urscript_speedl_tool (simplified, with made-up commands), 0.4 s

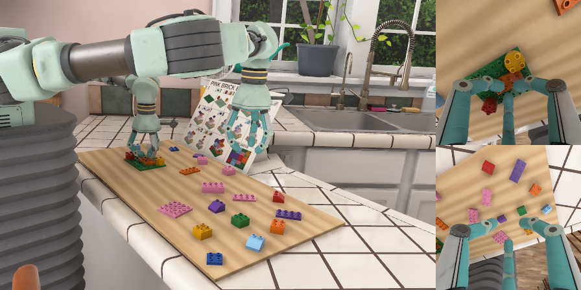R 87 249 856, 0 100 0, -30 0 -96, 44, tips 0 -30 146, 26 15 146, -26 15 146. L -220 403 1185, 0 100 0, 60 0 -80, 17, tips 0 18 132, 14 -8 132, -14 -8 132. Base. Camera 442, 1 28 96, 100 -5 0

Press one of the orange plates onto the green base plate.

right: speedl(in_tool([0.000, 0.000, 0.000, 0.00, 0.00, 0.00]), a=5)
right: rq_move(176)
right: set_thumb([0.000, 0.000, 0.000])
right: set_index([0.000, 0.000, 0.000])
right: set_middle([0.000, 0.000, 0.000])
left: speedl(in_tool([-0.001, -0.002, 0.021, 0.00, 0.00, 0.00]), a=5)
left: rq_move(236)
left: set_thumb([0.000, -0.006, -0.001])
left: set_index([-0.004, 0.002, -0.001])
left: set_middle([0.004, 0.001, -0.001])
set_base([0.000, 0.000, 0.000])
